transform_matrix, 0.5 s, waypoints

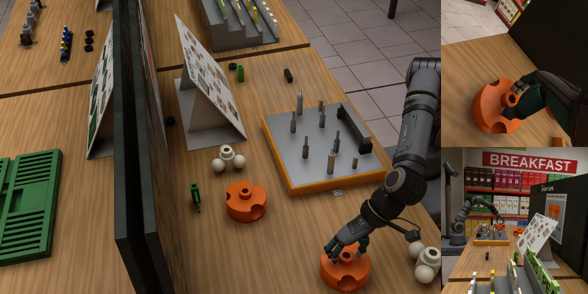R 445 338 69, -1 0 -100, 100 0 -1, 42, tips 13 13 105, 18 68 106, 3 67 105. Base. Camera 770 867 949, -9 -74 -67, -98 19 -8
matrix: 0.000 1.000 -0.005 0.445 1.000 0.000 -0.001 0.338 -0.001 -0.005 -1.000 0.069; gripper: 0.042; thumb: 0.013 0.013 0.105; index: 0.018 0.068 0.106; middle: 0.003 0.067 0.105
base: 0.000 0.000 0.000

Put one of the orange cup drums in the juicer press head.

matrix: 0.000 1.000 -0.006 0.446 1.000 0.000 -0.001 0.338 -0.001 -0.006 -1.000 0.066; gripper: 0.038; thumb: 0.013 0.015 0.105; index: 0.018 0.064 0.106; middle: 0.003 0.064 0.105
